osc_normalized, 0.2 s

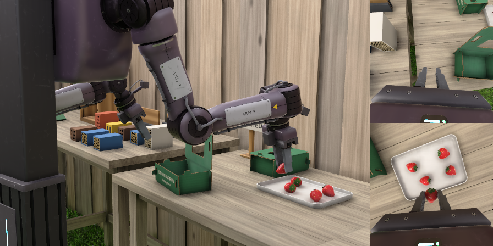R 509 -342 92, 19 -9 -98, -45 -89 -1, 32. L 426 138 131, 46 -20 -87, -40 -92 0, 22. Base. Camera -759 -1068 480, 74 65 -18, 66 -75 0

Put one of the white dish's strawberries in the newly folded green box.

[-0.253, 0.108, 0.027, -0.010, -0.011, 0.012, 0.44, 0.000, 0.000, 0.000, 0.000, 0.000, 0.000, 0.59, 0.000, 0.000, 0.000]
